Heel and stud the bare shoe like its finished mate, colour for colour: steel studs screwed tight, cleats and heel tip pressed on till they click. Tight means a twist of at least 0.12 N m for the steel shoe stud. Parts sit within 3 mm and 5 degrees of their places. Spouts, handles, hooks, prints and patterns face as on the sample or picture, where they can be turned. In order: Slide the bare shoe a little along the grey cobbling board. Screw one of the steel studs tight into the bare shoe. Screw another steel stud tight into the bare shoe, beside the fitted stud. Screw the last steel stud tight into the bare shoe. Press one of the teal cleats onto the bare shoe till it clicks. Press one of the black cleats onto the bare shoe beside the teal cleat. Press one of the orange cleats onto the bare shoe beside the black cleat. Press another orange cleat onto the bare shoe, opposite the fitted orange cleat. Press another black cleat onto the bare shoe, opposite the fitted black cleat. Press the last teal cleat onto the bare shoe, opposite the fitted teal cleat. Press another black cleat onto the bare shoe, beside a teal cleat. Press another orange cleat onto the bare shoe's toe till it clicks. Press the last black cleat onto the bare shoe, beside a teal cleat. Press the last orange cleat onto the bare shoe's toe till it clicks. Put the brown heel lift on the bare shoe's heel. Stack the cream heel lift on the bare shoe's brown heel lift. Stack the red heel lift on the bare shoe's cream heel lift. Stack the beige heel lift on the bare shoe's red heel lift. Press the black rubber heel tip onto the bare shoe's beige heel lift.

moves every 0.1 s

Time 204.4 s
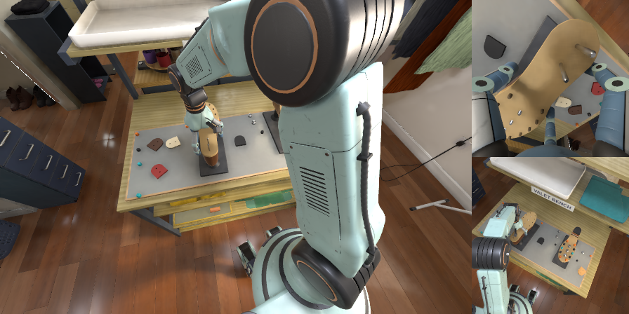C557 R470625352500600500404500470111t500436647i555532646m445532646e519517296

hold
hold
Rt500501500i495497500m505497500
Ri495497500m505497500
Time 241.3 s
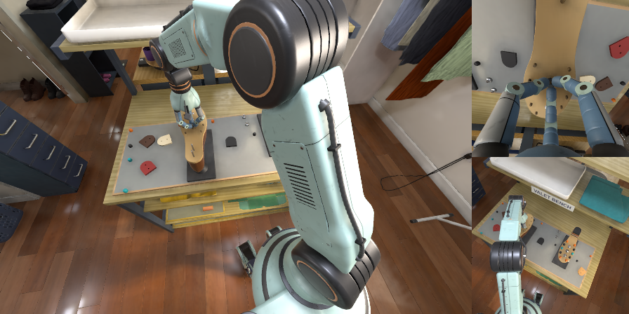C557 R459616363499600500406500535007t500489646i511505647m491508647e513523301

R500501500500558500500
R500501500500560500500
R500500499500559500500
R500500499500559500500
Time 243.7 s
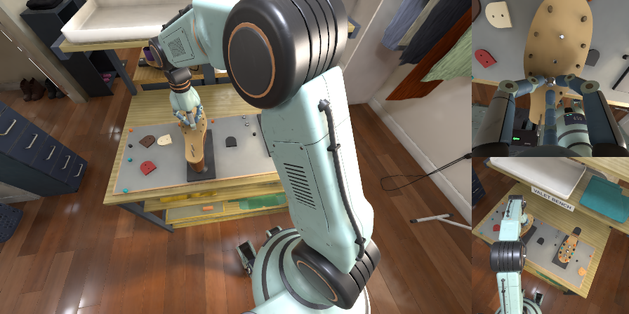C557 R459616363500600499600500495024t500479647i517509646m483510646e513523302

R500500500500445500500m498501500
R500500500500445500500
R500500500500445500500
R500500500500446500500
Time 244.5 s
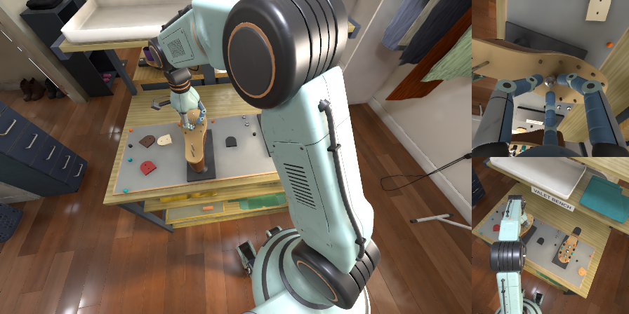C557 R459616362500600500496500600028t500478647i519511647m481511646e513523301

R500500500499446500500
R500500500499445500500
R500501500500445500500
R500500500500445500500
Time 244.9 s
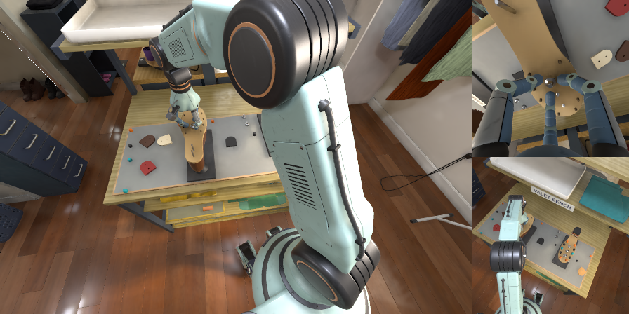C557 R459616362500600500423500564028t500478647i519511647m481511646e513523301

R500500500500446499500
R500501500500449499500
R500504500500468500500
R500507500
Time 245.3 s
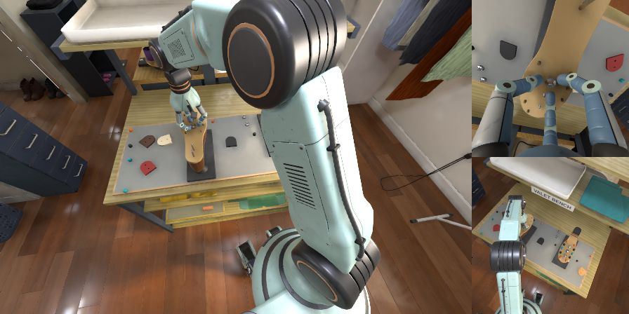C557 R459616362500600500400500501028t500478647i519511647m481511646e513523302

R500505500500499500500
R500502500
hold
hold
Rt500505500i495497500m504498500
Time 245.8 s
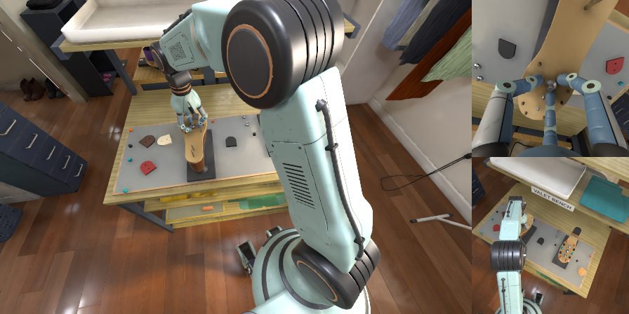C557 R459618362500600500400500500027t500478647i519511647m481511646e513524302

R500501500500501500500
R500503500500502500500t500505500i495497500m504498500
R500504500500505500500t500505500i495497500m504497500
R500504501500522500500t500500499i495497500m500499500
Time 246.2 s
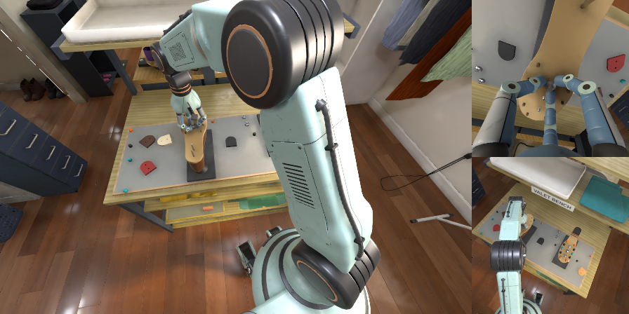C557 R459618363500600500400500508018t500483647i514507647m484509647e513524302

R500504501500540500500t500503498i496498498m503498498
R500504501500548500500t500508496i490497495m509494495
R501504501500550500500t500512494i484497491m515490491
R501503501500551500500t500513494i482497491m515488491
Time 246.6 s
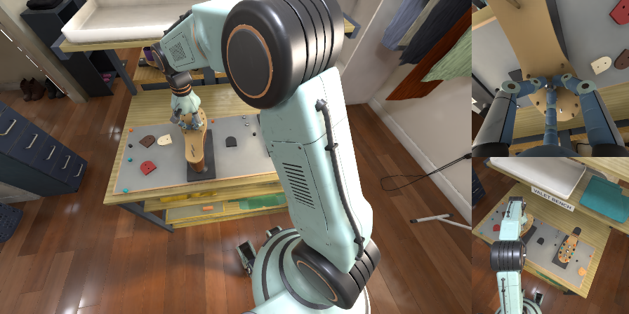C557 R459618362500600500430500571015t500485645i514504646m487510646e513524302

R501502501500549500500
R501502501500542500500t500511495m513487492
R501502501500533500500i482498492
R501502501500530500500
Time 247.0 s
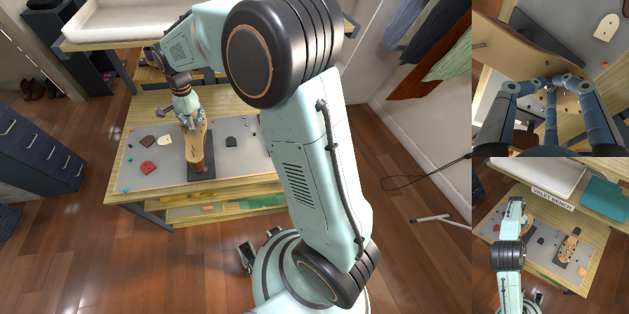C557 R459618362500600500481500598014t500485645i514504646m487510646e513524302

R501502501500530500500
R501502501500530500500i481499491m513486491
R501502500500529500500
R502502500500529500500
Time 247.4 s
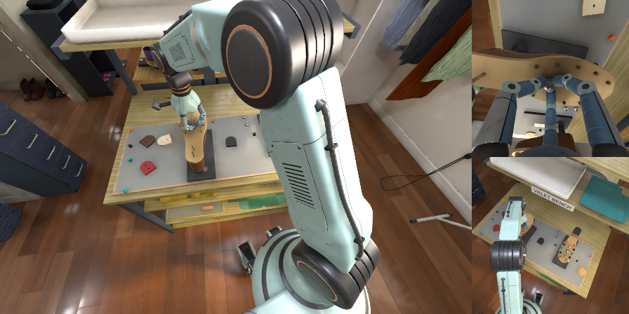C557 R459618363500600500524500597014t500485645i513505646m486509646e513524302

R502502500500530500500
R502502500500530500500
R502502500500529500500i481500491m513486491
R501502500500529500500
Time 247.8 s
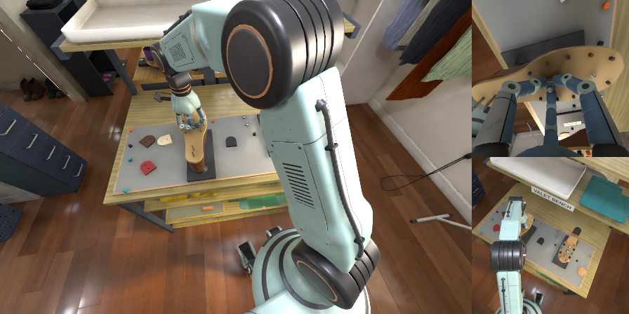C557 R459618363500600500563500578014t500485645i514504646m487510646e513524302

R501502500500528500500
R502502500500522500500i479502491m511484491
R501502500500515500500
R500500500500496500500i479504491m510482491
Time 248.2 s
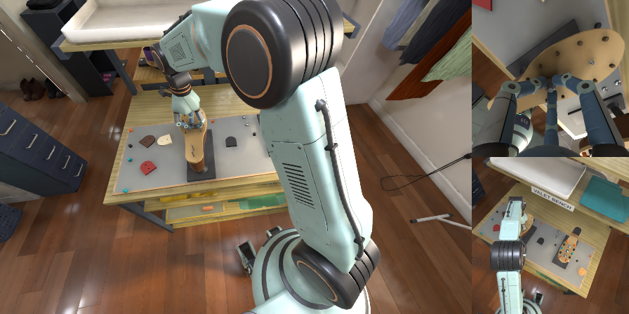C557 R459618363500600500580500560015t500485645i514503646m487511645e513524302

hold
hold
hold
hold
R501499499500491500500t500507497i487499495m509491495
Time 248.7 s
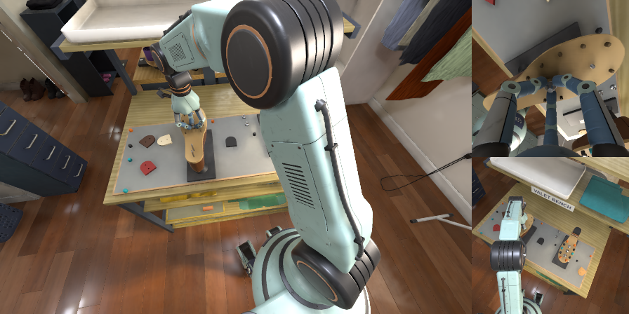C557 R459618363500600500574500567015t500485645i513505646m486510646e513524302

R502496499500482500500t500502499i497500499m502497499
R502486499500480500500t500498500i501501500m499501500
R501477499500482500500t500497500i503502500m497502500
R501483499500489500500t500494500i506504500m496503500
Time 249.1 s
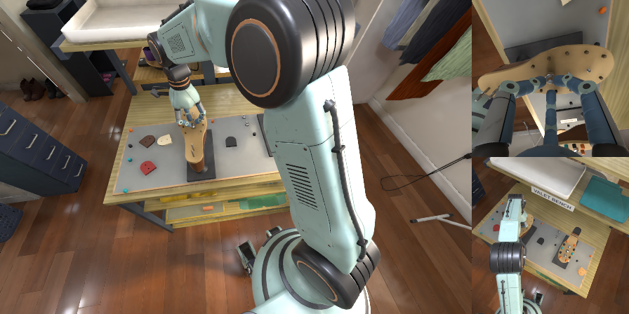C557 R459612362499600500553500585019t500483646i515506646m485511646e514522301

R500495500t500495501i506505501m496502501
Rt500496501m497501501
hold
R501498500t500497500i502502500m497500500
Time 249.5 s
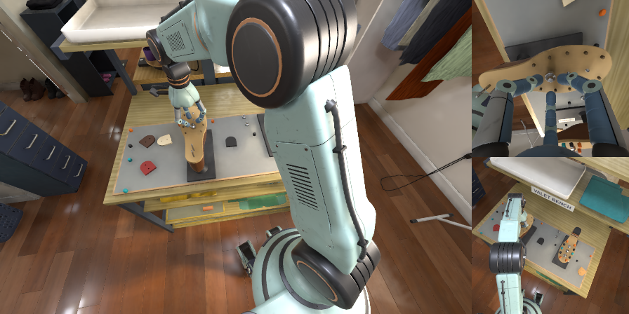C557 R459612362499600500552500585028t500478646i520510647m481512647e514522300

R503492502500496500500t500498500i501502500
R508487505500492500500
R522493513500487499500
R535503521500482499500
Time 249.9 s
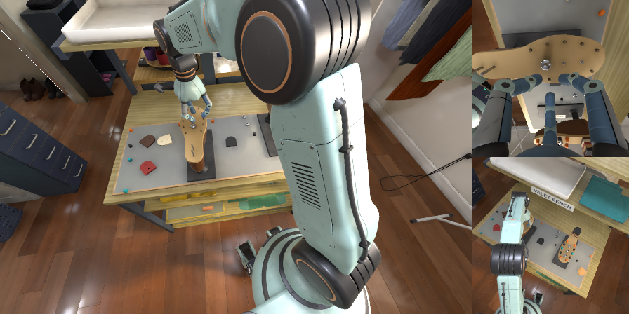C557 R466608367500600500538500592031t500476646i521512647m479512646e517521300

R540514525500481500500
R541523525500481500500
R540529525500480500500
R538532524500480499500
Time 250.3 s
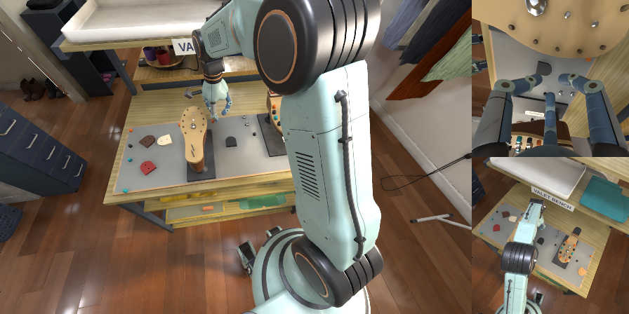C557 R484619378499600500509500600031t500476646i521512647m479512646e522523306

R536535523500481499500
R535538521500480500500
R534539519501480500500
R534540520501480499500
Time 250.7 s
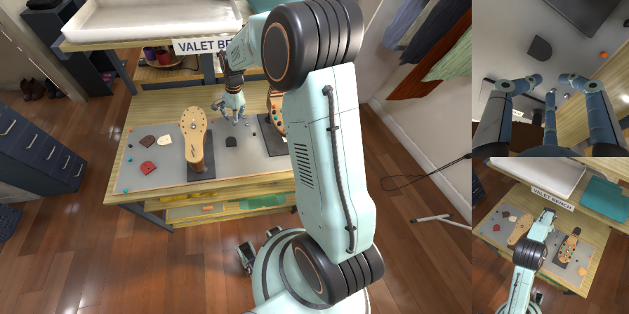C557 R499636387499600500479500598031t500476646i521512647m479512646e525529315

R533536524501481499500
R532532528500481500500
R527525529500481500500
R520517527501482499500
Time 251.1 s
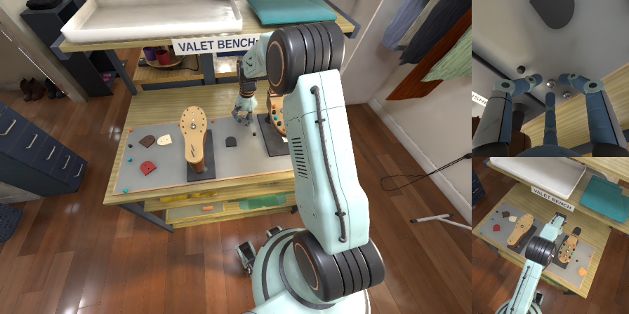C557 R512648399499600499452500588031t500476646i521512647m479512646e529539326

R512511519501486499500
R506509511500491500500
R502505505500495500500
hold
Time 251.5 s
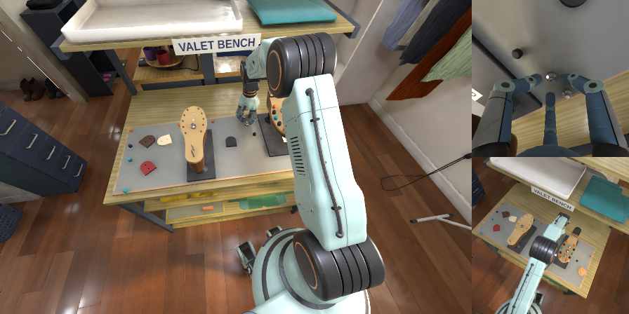C557 R514652403500600499442500581031t500476646i521512647m479512646e530544331

R500500500
hold
hold
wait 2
R499506500t500504500i496498500m504498500
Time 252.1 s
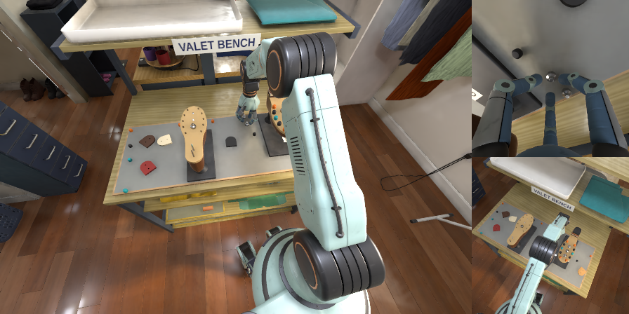C557 R514652404500600500442500581031t500476646i521512647m479512646e530544331

R498511501
R499511501t500504500i496498500m504498500
R500508500t500504500i496497500m504498500
Rt500504500i496497500m504498500
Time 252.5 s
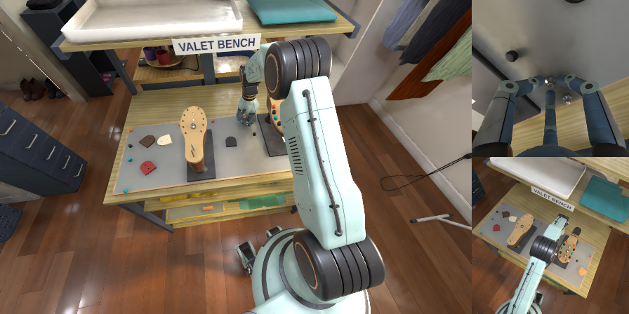C557 R514656404500600500442500581020t500482646i516509647m484509647e530547332

R500501500t500504500i496497500m504497500
Rt500504500i495498500m504497500
Rt500504500i495498500m504497500
Rt500504500i495498500m504498500
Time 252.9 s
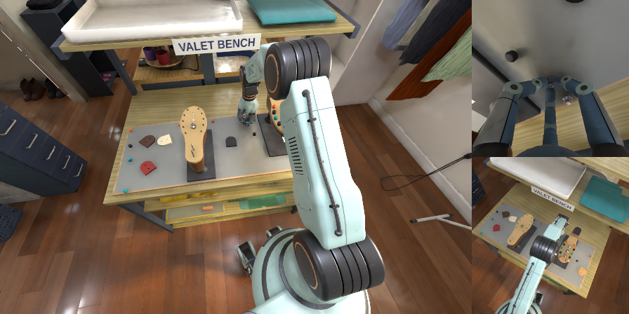C557 R514656404500600500442500581009t500487646i511506647m489506647e530547332

Rt500504500i495497500m505498500
Ri499499499m501500499
R500501500t500503499i495497497m505497497
Rt500506497i491494494m509495495
Ri490494494m510495494
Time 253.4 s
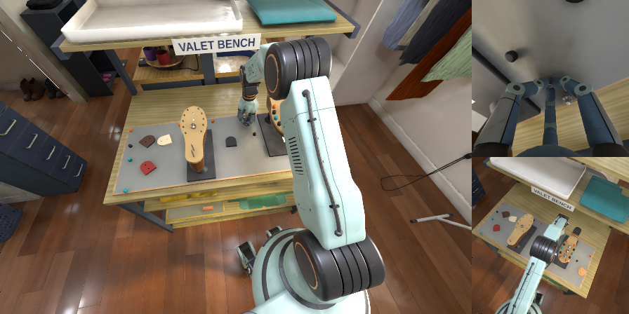C557 R514656404500600500442500581007t500489647i510506647m489506647e530547332

R499497499500496500500t500505497m509495495
R498490497500489500500
R494484490500480500500
R488481480500471500500
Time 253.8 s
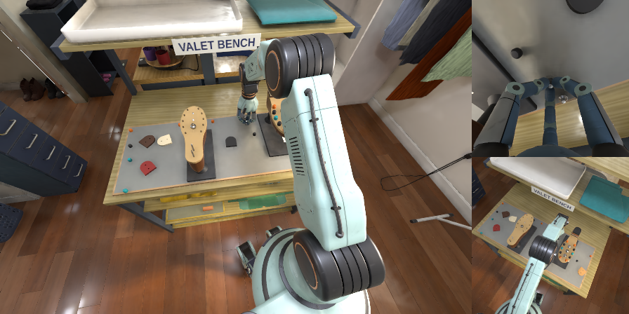C557 R513652402500600500429500571007t500489646i510506647m489505647e529544330

R479477474500465500500
R471470472500463500500
R466463476500463500500
R464457483499463499500
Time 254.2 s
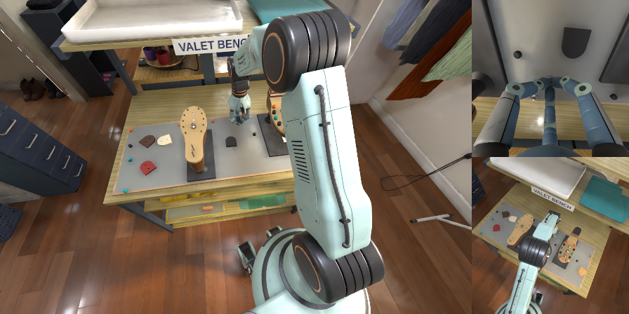C557 R501640391499600501403499524007t500489646i510506647m489505647e526532319

R462455486499463499500
R461457486499463500500
R460458484500463500500
R459460483500463500500
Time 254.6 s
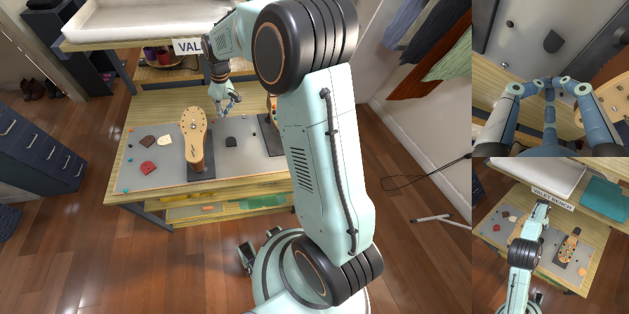C557 R484620384500600501405500468007t500489646i510506647m489505647e521527311

R457466482499463500500
R456475481499464500500
R458485482500464500500
R465496484500465500500
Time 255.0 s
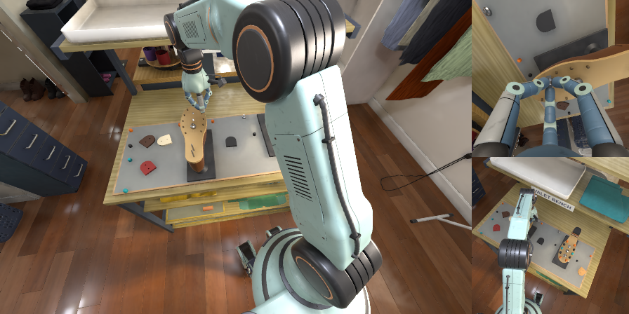C557 R465609376500600501437501422007t500489646i510506647m489505647e515526307

R475504488499470500500
R486508493499479500500
R494508497500488501500
R498504499500495501500
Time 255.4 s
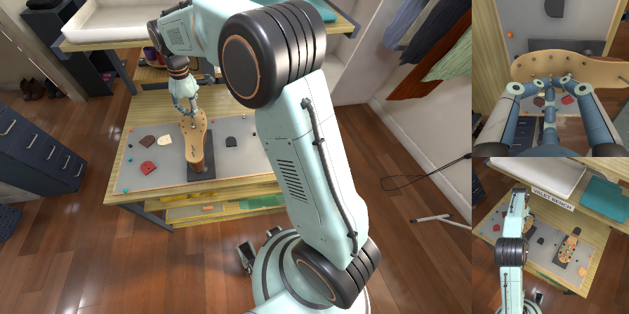C557 R458611372500600500467500406007t500489646i510506647m489505647e511528306

hold
hold
hold
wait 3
R500505499
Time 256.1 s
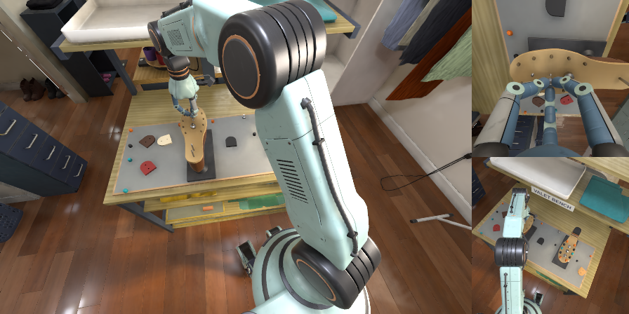C557 R458611372500600500468500405007t500489646i510506647m489505647e511528306

R500509498
R500509499
R500506500
R500504500
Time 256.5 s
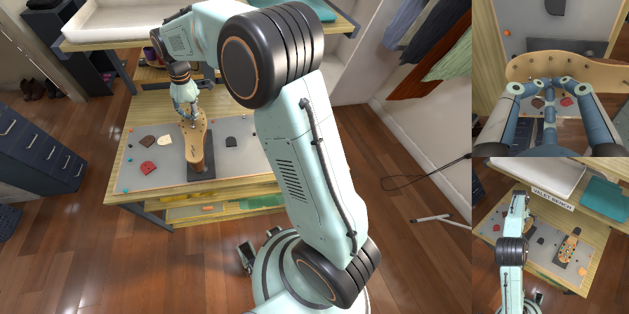C557 R458615371500600500468500405007t500489646i510506647m489505647e511528307

R500504500
hold
hold
R500501501t500504498i492495495m508497496
R500500501t500501499i496498497m504499498
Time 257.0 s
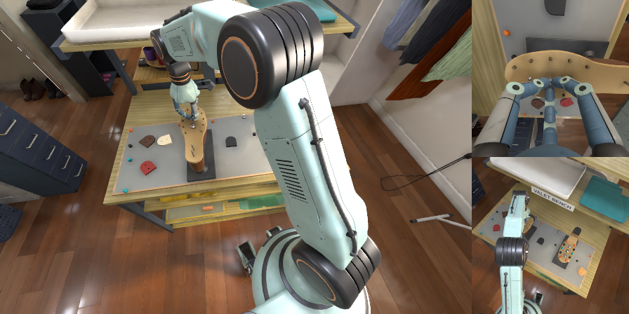C557 R458615371500600500468500405007t500489646i510506647m489505647e511528307

R500500501t500497500i501501499m500501499
R500500501t500496501i503501500m498502500
Ri503502500m497502500
Ri503501500
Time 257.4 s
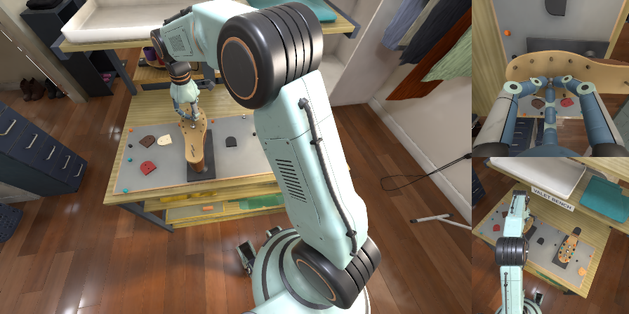C557 R458615372500600500468500405013t500485647i512507647m487507646e511528307

Rt500505500i496497500m504498500
R500501500i496498500m504498500
R500502500500502500500t500506500i496498500m504498500
R500502500500505500500t500501499i499499499m501500499
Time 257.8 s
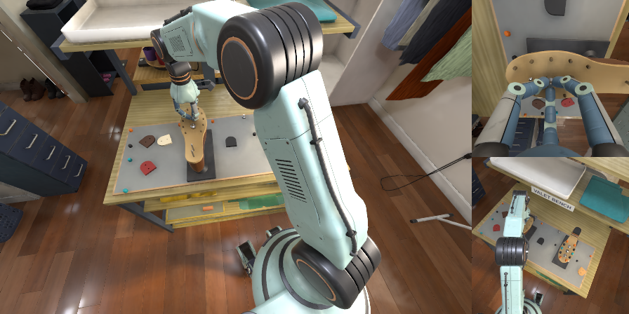C557 R458615372500600500466500406008t500489648i511506647m489506647e511528307

R500502500500511500500t500504498i494497497m505497497
R500502500500529500500t500507496i490494495m509494495
R500501500500546500500t500509496i488494494m511493494
R500501500500553500500
